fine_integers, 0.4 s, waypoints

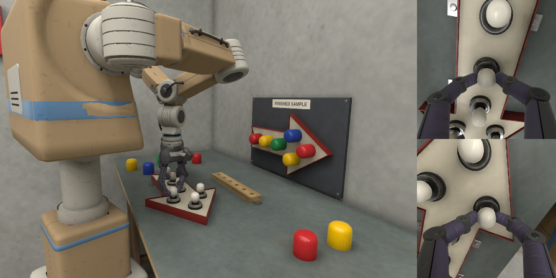R 250 -71 60, 0 0 -100, -100 -5 0, 20, tips 0 -19 146, 0 18 146. L 344 66 59, 0 0 -100, 99 -11 0, 21, tips 0 19 146, 0 -18 146. Base. Camera -196 -718 351, 67 72 -16, 73 -68 0
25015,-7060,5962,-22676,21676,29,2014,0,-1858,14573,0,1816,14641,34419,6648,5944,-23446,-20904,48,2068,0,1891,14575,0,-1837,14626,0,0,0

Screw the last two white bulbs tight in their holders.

24984,-7011,6014,-11235,29288,76,548,0,-765,14178,0,198,14021,34418,6638,5967,-30354,-8100,1,600,0,907,14224,0,-340,14093,-1,5,3
